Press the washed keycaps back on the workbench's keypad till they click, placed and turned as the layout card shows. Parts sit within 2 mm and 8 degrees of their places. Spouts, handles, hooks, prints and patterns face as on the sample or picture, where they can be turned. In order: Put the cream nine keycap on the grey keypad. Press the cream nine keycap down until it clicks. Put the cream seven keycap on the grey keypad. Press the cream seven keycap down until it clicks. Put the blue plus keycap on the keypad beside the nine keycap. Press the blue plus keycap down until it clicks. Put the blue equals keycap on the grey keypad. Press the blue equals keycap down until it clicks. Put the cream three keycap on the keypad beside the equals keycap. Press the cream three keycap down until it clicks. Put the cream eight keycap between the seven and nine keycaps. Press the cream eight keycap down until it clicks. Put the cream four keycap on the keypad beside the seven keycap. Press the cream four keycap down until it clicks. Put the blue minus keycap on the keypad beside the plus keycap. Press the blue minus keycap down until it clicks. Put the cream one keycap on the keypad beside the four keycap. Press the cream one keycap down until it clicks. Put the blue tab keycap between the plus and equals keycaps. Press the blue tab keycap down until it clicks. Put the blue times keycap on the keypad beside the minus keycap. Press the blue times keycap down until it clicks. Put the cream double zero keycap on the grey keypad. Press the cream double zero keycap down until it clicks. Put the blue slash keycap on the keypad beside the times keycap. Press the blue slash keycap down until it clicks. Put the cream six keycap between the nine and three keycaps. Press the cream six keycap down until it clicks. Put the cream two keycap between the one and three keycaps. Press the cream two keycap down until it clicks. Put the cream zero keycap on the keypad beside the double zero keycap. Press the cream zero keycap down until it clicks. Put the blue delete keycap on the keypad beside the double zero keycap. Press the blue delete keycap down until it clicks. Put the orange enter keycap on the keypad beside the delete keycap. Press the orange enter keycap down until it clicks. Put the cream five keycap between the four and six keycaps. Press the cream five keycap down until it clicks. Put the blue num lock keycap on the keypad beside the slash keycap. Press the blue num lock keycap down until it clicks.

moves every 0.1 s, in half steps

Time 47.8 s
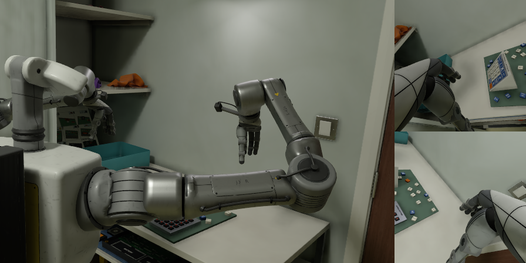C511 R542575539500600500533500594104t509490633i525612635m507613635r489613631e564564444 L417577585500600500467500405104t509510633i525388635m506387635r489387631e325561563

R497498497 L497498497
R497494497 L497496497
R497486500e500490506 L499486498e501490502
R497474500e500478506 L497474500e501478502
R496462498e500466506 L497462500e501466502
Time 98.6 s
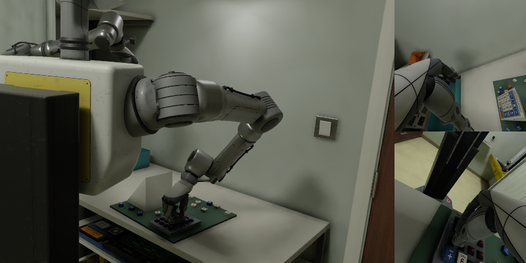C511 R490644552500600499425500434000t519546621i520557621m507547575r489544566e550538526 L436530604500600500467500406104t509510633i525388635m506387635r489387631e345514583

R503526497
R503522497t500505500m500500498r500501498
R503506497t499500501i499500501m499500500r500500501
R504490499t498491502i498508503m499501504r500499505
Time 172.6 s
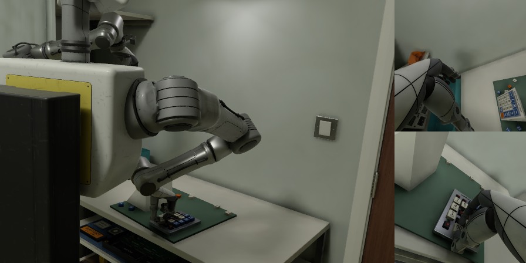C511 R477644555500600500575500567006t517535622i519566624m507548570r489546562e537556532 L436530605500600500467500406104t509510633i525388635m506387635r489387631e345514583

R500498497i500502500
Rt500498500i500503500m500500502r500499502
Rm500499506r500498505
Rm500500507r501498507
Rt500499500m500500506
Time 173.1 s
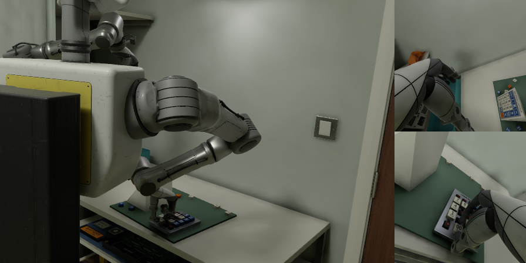C511 R477644555500600500575500567009t517533622i518569624m507547575r489544567e537556532 L436530605500600500467500406104t509510633i525388635m506387635r489387631e345514583

R500496497m500500504r500499504
R500492497m500500503
R502488499t500502500i499498500r500500502
R502490496t501505500i500495500r500500501
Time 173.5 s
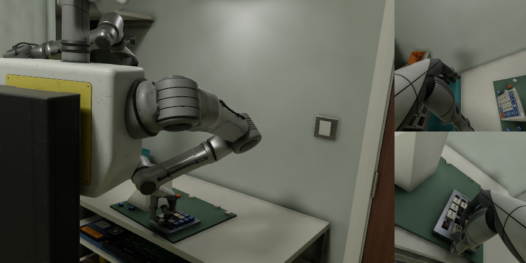C511 R477642555500600500575500567010t517532622i518569624m507547580r489543571e537556532 L436530605500600500467500406104t509510633i525388635m506387635r489387631e345514583

R503494495
R503498495t501505500i501495500
R502500496t501505500i501495500
R500502497t501505500i501495500
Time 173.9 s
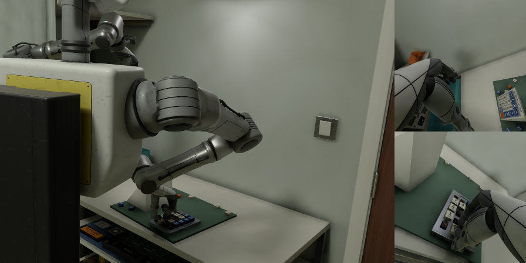C511 R478642555500600500575500567000t518539622i519563624m507547580r489543571e538555531 L436530605500600500467500406104t509510633i525388635m506387635r489387631e345514583

R500504497t501505500i500495500
R500510497t501505500i500495500e498500501
R500514497t500502500i500497500e494502502
R500518497t500503499i500497499m500500499r500500499
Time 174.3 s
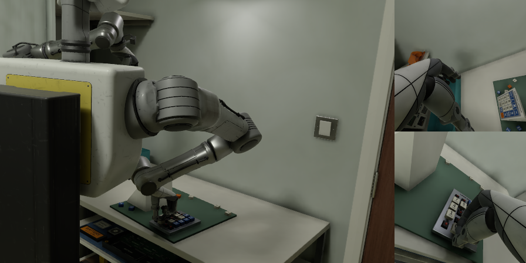C511 R478643555500600500575500567000t518544622i520557623m507547580r489543571e537556532 L436530605500600500467500406104t509510633i525388635m506387635r489387631e345514583

R500524497t501505498i501496498m500500496r500500497
R502528496
R503528497t500504500i500497500m500500497r500500497
R505526496m500500497r500500497
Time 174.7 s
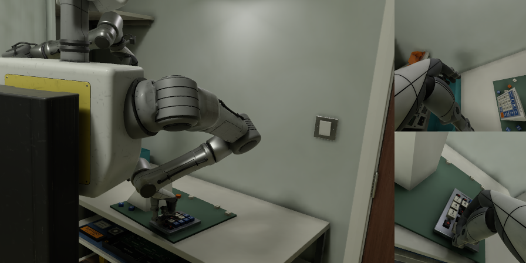C511 R477644555500600501575499567000t519544620i520555620m507547576r489543568e537557531 L436530604500600500467500406104t509510633i525388635m506387635r489387631e345514583

hold
Rm500500497r500500497
Rm500500497r500501497
R503522495t500504500
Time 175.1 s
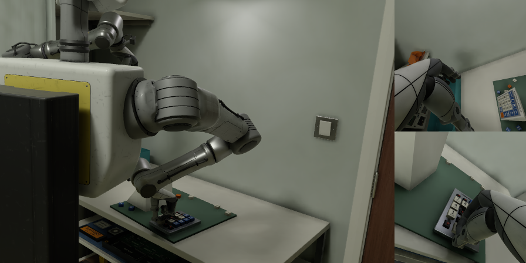C511 R477644555500600501575499567000t519544620i520555620m507547572r489544564e537557531 L436530604500600500467500406104t509510633i525388635m506387635r489387631e345514583

R503504495t499500501i499503502m500500501r500500501
R503486495t498492502i498511503r500499505
R495478494499498498500t498487502i498516503m499500508r500499506e497484508
R482476494500494500500t498488501i498514502r500500506
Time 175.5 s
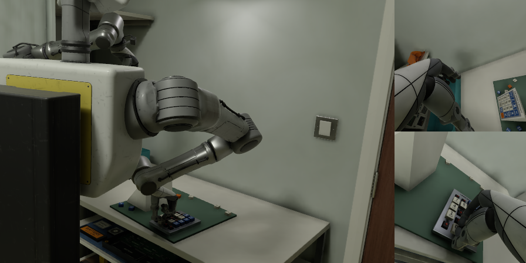C511 R477642555500600500574500567003t518537622i519565623m507547575r489543568e537555532 L436531605500600500467500405104t509510633i525388635m506387635r489387631e345514583

R461480491500486500500m500500506
R444484493500478500500m500500502
R422490499500468500500e447492530
R407494509500460500500t500499500e435488535
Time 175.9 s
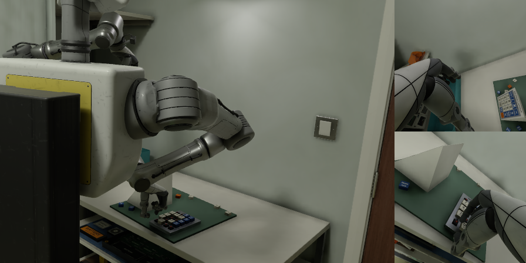C511 R466639554500600500564500577013t516530622i518572624m507547580r489544571e530554536 L436530605500600500467500405104t509510633i525388635m506387635r489387631e345514583

R399496524500456500500i500499500e428484536
R401500535500454500500e434482531
R408502553500454500500e441476527
R417506566501454502500e450474522
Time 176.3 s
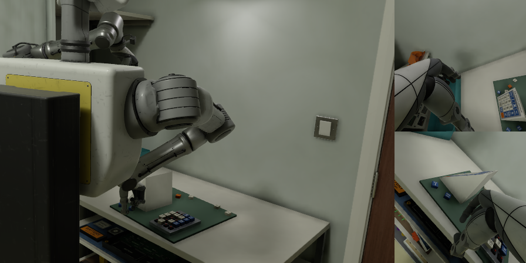C511 R446640562501600500536500593014t516529622i518572624m507547580r489544571e516551543 L436530605500600500467500405104t509510633i525388635m506387635r489387631e345514583

R433510582500454503500e466474516
R448512593500452503500e478476511
R465514597500454503500e488480508
R479514595503458503500e491486505
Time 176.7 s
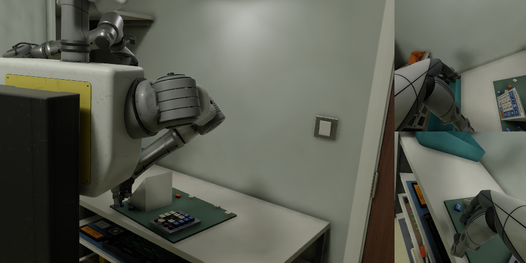C511 R434643580501600499505501600014t516529622i518572624m507547580r489544571e509546546 L436530605500600500467500405104t509510633i525388635m506387635r489387631e345514583

R493514583503464503500
R499516569503470503500
R504516547501478502500
R505514527501488502500
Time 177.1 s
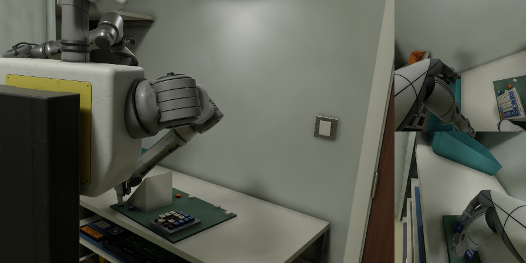C511 R433646594501600500483501599014t516529622i518572624m507547580r489544571e507545547 L436530605500600500467500405104t509510633i525388635m506387635r489387631e345514583

R505508512501494502500
hold
R504498499501500502500
hold
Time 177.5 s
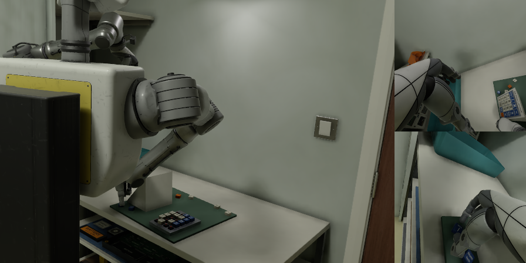C511 R434647596500600500480500598014t516529622i518572624m507547580r489544571e508546546 L436530605500600500467500406104t509510633i525388635m506387635r489387631e345514583

R502498499t500501500i500498500
R500502500500496500500i500498499
R501506502500494500500t500504499i500495498m500500497r500500497
Rt500502500i500497500m500500501r500499500
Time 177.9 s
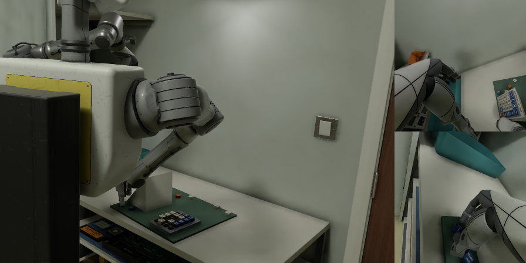C511 R434648596500600500479500598012t516530622i518570624m507547580r489544571e508547546 L436530605500600500467500406104t509510633i525388635m506387635r489387631e345514583

Rt501504500i501496500m500500501r500500501
Rt500504501i500496501
Rt501504500i501495500
Rt501505500i501495500
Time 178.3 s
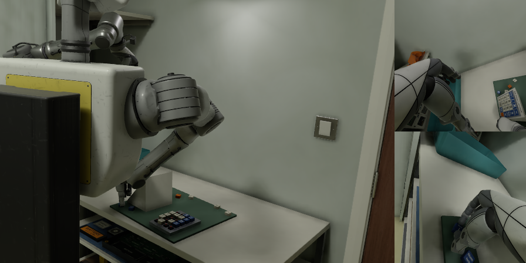C511 R434648597500600500478500597005t517535623i518566624m507547580r489544572e508547546 L436530605500600500467500406104t509510633i525388635m506387635r489387631e345514583

Rt500502499i500498499r500500499
Rt500505498i500496497m500500497r500500497
hold
Rt501506498i501495498m500500496r500500497
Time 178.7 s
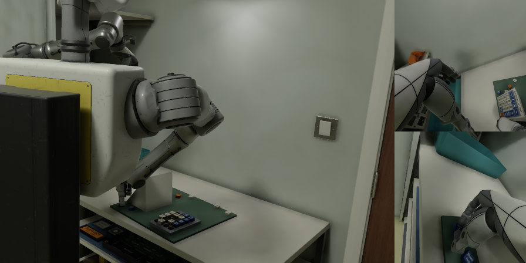C511 R434648597500600500478500597005t517535622i519565623m507547578r489544569e508547546 L436530605500600500467500406104t509510633i525388635m506387635r489387631e345514583

R502498496500498500500m500500497r500500497
R502488496500494500500m500500497r500500497e498484504
R503474497500490500500m500500497r500500497
R505454496500480500500
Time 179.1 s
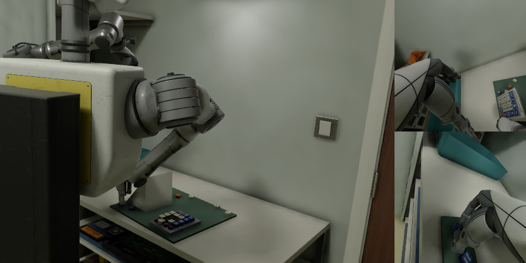C511 R434646596500600500474500597005t517535622i519565624m507547574r489544566e508544547 L436530605500600500467500406104t509510633i525388635m506387635r489387631e345514583

R506438492500468500500m500500497r500501497
R514422485500454500500e540420500
R524412476498442501500e549404495 Le504504502
R540412463498434501500m500501498r500501499e556398486
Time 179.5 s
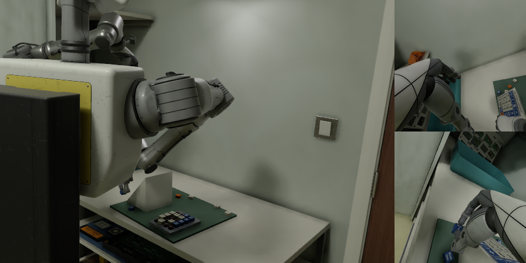C511 R436632594501600500447500585005t517535622i519565624m507547571r489545563e516529546 L436530605500600500467500406104t509510633i525388635m506387635r489387631e345514583

R553418454498430501500e564402476
R571436447498428501500e566420469
R583452447498428501500
R595476447497428500500
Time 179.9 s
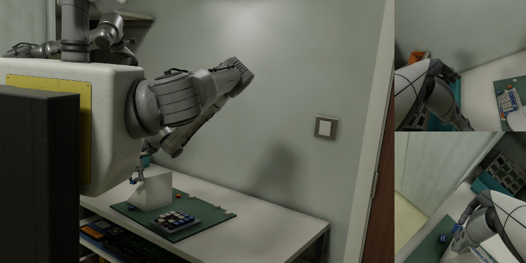C511 R449619584500600501413499549005t517535622i519565624m507548570r489546562e530512540 L436530605500600500467500406104t509510633i525388635m506387635r489387631e345514583

R599492452497428500500
R602510459497428500500
R605524465497428500500
R603536475497430500500
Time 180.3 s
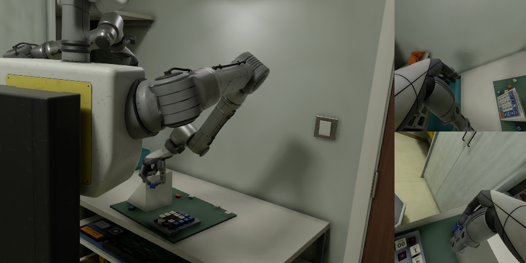C511 R469620576500600501400500501005t517535622i519565624m507548569r489546562e539510535 L436530605500600500467500406104t509510633i525388635m506387635r489387631e345514583

R599544480497430500500e513554500
R593552488499430498500e511576501
R584558493497434497500e505592503 Le504502502
R567558498497444497500e486584512
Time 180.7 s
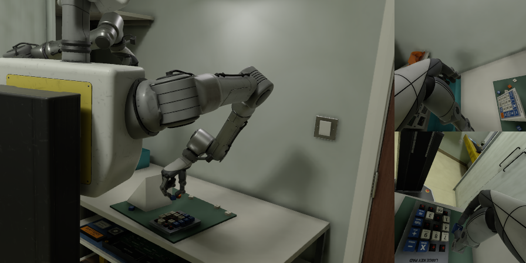C511 R487629573499600501411499455005t517535622i519565624m507548569r489546562e543522534 L436530605500600500467500405104t509510633i525388635m506387635r489387631e345514583

R547554499499454498500e478574514
R527544501500468497500e479560510
R511534498500480497500e482548507
R506518498
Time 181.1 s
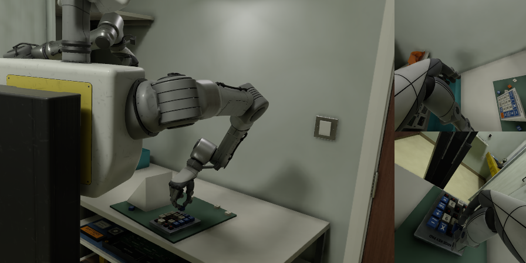C511 R494639574500600500424500435005t517535622i519565624m507548569r489546562e540534535 L436530605500600500467500406104t509510633i525388635m506387635r489387631e345515583

hold
hold
hold
R500504497
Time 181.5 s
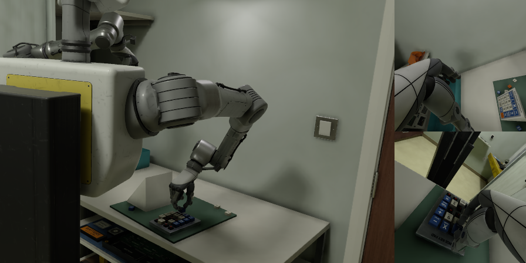C511 R494640573500600500425500434005t517535622i519565624m507548569r489546562e540534535 L436530605500600500467500406104t509510633i525388635m506387635r489387631e345514583

R500510497
R500512497
R500512497
R500508497
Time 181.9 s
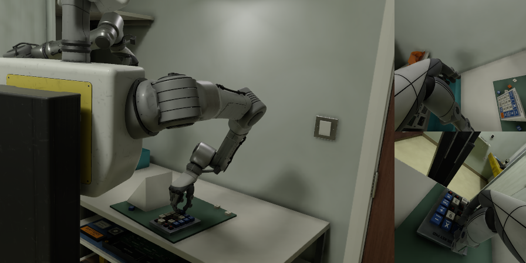C511 R494642573500600500425500434005t517535622i519565624m507548569r489546562e539536535 L436530605500600500467500406104t509510633i525388635m506387635r489387631e345514583

R502504499t500504499i500496499
R502500499t500501500i500499500
Rt500499500i500501500
hold
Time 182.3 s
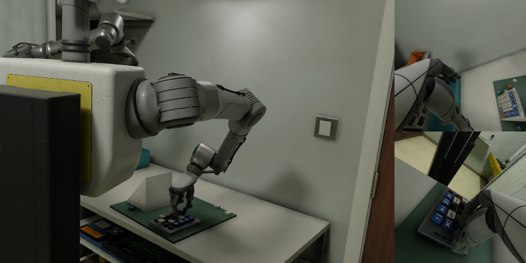C511 R494643573500600500425500434006t517535622i519565624m507548569r489546562e539537535 L436530605500600500467500406104t509510633i525388635m506387635r489387631e345514583

Rt500498500i500502500
Rt500497500i500504500m500499504r500499503
Rm500500506r500499506
Rm500500507r500498507
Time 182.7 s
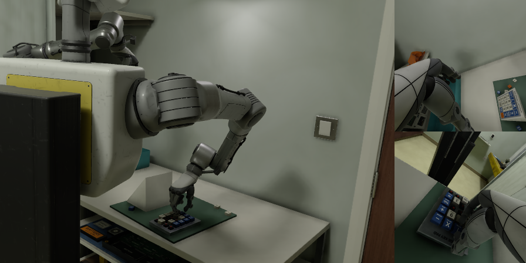C511 R495643573500600500425500434010t517532622i519569624m507547574r489544567e539537535 L436530605500600500467500406104t509510633i525388635m506387635r489387631e345514583

Ri499501500m500500506r500499505
Ri499500500m500499504r500499503
R500496497m500500503
R500492497r500500501
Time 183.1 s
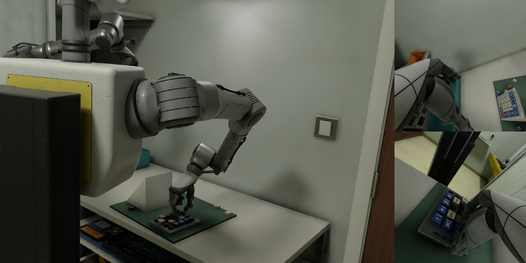C511 R495643573500600500425500434010t517532622i518570624m507547579r489543571e539537535 L436530605500600500467500406104t509510633i525388635m506387635r489387631e345514583

R500490497t500502500i500498500
R499492498t501505500i501495500
R498494501i501495500
R498498501t501505500i501495500
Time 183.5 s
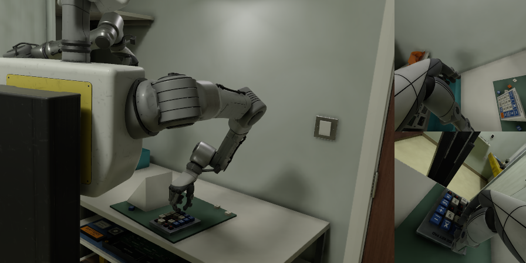C511 R494642574500600500425500434004t517536622i519565624m507547580r489543571e539536535 L436530605500600500467500406104t509510633i525388635m506387635r489387631e345514583

Rt501505500i500495500
R500502497t501505500i500495500
R500502497t501505500i501495500
R500508497t501505500i501494500
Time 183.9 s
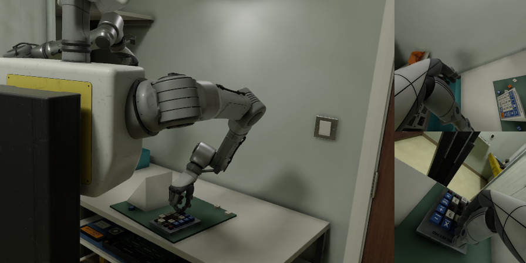C511 R494642574500600500425500434000t518542622i519560624m507547580r489543571e539537536 L436530605500600500467500406104t509510633i525388635m506387635r489387631e345514583

R500514497t501505500i501495499
R499518496t500503499i500497498
R500522497t500505498i500496498m500500497r500500497
R500526497
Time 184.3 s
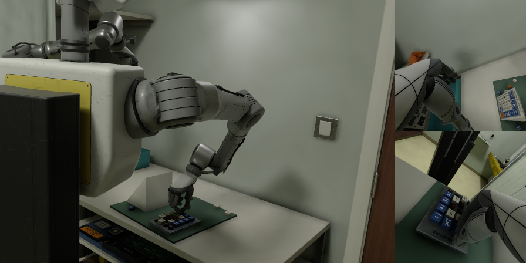C511 R494644574500600500425500434000t519544621i520556621m507547578r489543569e538538536 L436530604500600500467500406104t509510633i525388635m506387635r489387631e345514583

R502528496m500500496r500500497
R502528496t500505500m500500497r500500497
hold
Ri500497501m500500497r500500497
hold
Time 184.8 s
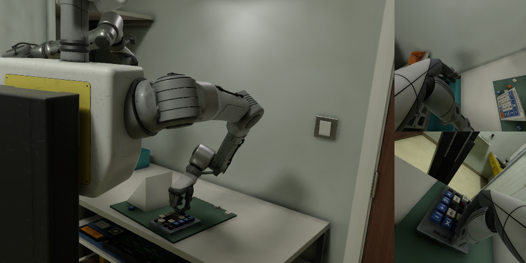C511 R494644574500600500425500434000t519544620i520556621m507548574r489543566e538539536 L436530604500600500467500406104t509510633i525388635m506387635r489387631e345515583

R502522496t500505500m500500498r500501498
R502504496t499500501i499502502m500499500r500500501
R503486497t498492502i498510503m500499504r500500504
R506478500500504500500t498487502i498516503m500499505r500499506
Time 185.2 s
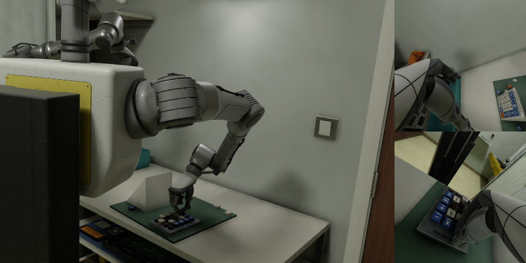C511 R494644574501600500425500434000t519543621i520556622m507547573r489544565e538538536 L436531605500600500467500406104t509510633i525388635m506387635r489387631e345515583

R510474505501510502500t498488501m500499504r500500506
R520478514501522502500m499500502
R532482525500536500500m499501503
R547490539500550500500
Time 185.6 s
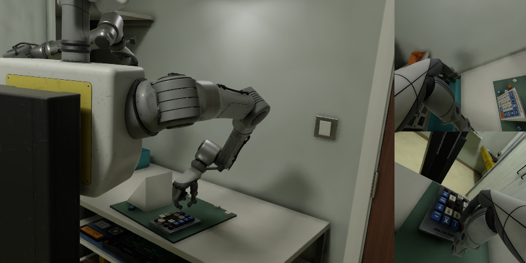C511 R498639578500600500416500446012t516530622i518572624m506546579r489543572e542536533 L436530605500600500467500405104t509510633i525388635m506387635r489387631e345514583

R557494548500560500500
R564500556500568500500
R567504559501574502500
R569508559503576500500
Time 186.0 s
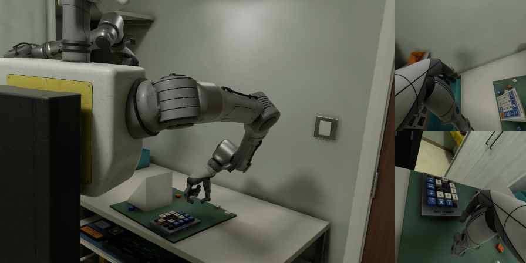C511 R511639589500600499401500489013t516530622i518572624m506547580r489544572e549539528 L436530605500600500467500406104t509510633i525388635m506387635r489387631e345514583

R569512559503576500500
R565516557502572499500
R559518552502566499500e503526492
R548518543502556499500
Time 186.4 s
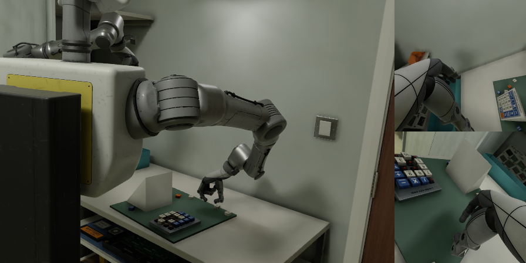C511 R524642600500600499407500538013t516530622i518572624m506547580r489544572e553543524 L436530605500600500467500405104t509510633i525388635m506387635r489387631e345514583

R537520534502546499500
R524520519502532499500
R513518509504520499500
R505510503504510499500
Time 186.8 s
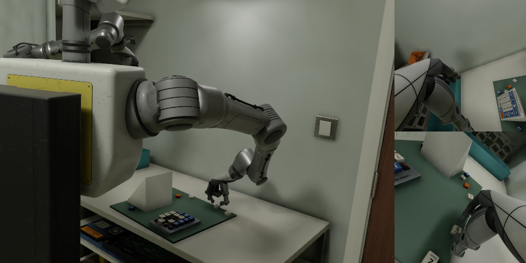C511 R530647606500600499420500560013t516530622i518572624m506547580r489544572e553547522 L436530605500600500467500406104t509510633i525388635m506387635r489387631e345514583

R500504500502504499500
hold
hold
hold
